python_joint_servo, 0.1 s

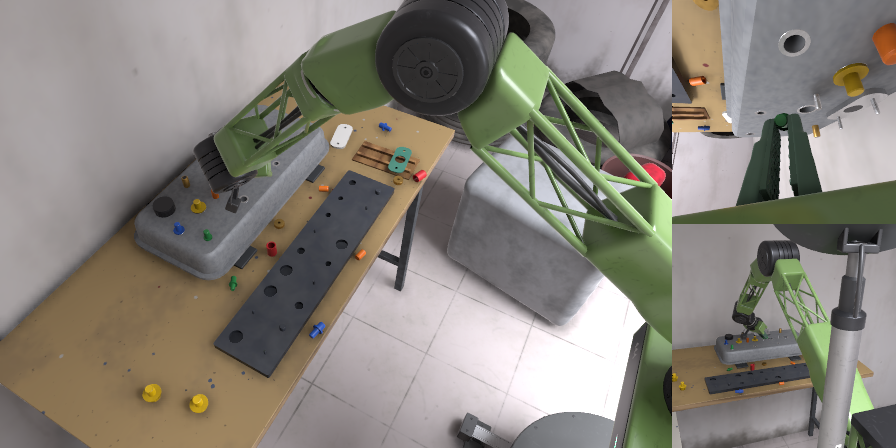R joints -6 49 89 -63 45 -67, 1020 -51 126, 30 -61 -74, 86 50 -7, 10. Torso joints 623. Camera 459 569 933, 31 -55 -77, -87 -49 0
arm.servo_j([-0.107, 0.862, 1.555, -1.108, 0.789, -1.173])
arm.gripper.move(0.010)
torso.move(0.623)

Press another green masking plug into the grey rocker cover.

arm.servo_j([-0.059, 0.854, 1.493, -0.797, 0.762, -1.507])
arm.gripper.move(0.000)
